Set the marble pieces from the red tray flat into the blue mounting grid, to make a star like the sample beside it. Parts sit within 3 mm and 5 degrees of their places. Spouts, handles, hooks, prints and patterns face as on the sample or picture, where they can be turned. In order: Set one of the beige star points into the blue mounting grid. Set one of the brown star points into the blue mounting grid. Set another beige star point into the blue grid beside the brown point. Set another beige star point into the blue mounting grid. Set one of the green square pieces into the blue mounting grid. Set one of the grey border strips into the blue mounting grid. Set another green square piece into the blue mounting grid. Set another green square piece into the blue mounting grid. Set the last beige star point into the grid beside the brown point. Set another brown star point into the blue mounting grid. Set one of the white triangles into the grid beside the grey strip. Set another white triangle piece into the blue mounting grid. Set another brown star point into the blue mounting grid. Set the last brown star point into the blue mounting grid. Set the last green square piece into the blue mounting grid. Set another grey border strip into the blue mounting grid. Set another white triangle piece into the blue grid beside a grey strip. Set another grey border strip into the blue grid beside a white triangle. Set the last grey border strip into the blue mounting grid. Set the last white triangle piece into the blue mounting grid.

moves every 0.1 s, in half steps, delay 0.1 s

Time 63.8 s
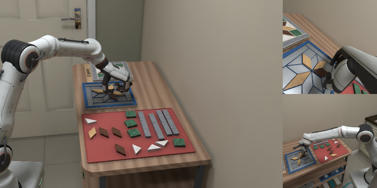C530 R485710605501600501595499530018t524539654i524594656m509562605r486557594l470556584e404616501

R537498395497492500500
R535498397498492499500
R537498395500492500500
R533502403500492500500
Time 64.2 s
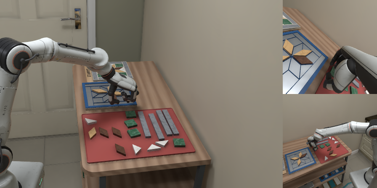C530 R493710582501600501593499537018t524539654i524594656m509562605r486557594l470556584e401610488

R530506413498492499500
R523510431497494500500
R519514448499496502500
R512516463
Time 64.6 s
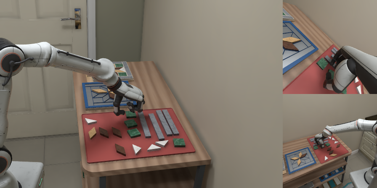C530 R499712566501600501591499542018t524539654i524594656m509562605r486557594l470556584e400609482

R507514475498498499500
R504510485
R501506493
hold
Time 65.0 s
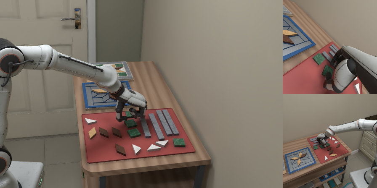C530 R501715560501600500590499544018t524539654i524594656m509562605r486557594l470556584e401609481

hold
R498500499t500497500i500503500
R498502499t499493500i499507500
R497508497
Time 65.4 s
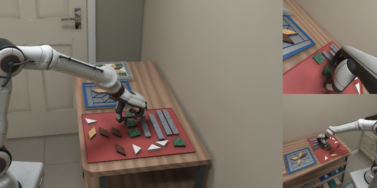C530 R501716560501600500590499544020t524538654i524596656m509562605r486557594l470556584e401609481

R497510497
R498512499i500501500
R501510498
R500506497
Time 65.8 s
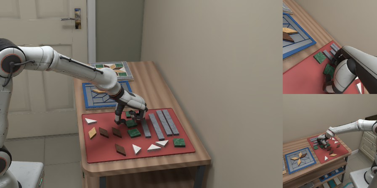C530 R501719560501600500590499544028t523532654i523601656m509562605r486557594l470556584e402609482

R498502499
hold
hold
hold
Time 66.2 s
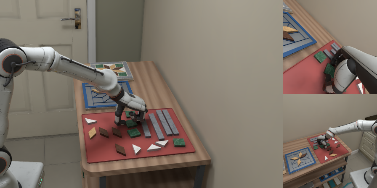C530 R501719560501600500590499544028t523532654i523601656m509562605r486557594l470556584e402609482

Rt501507500i500495500
hold
Ri501495500
Rt500499500i500499500
Rt500502499i500497499m500500499r500500498l500500499
Rt500505498i501495498m500500495r500500496l500500496
Ri501495498r500500496l501501496
